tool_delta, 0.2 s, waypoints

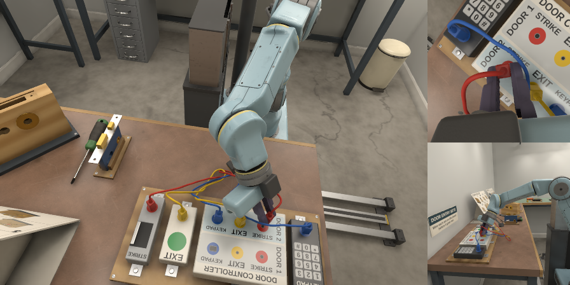R 142 505 231, 41 80 -45, -73 0 -68, 13. Base. Camera 598, 5 78 63, 100 -6 0

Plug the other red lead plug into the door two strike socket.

R497500503499502501487 B500500500
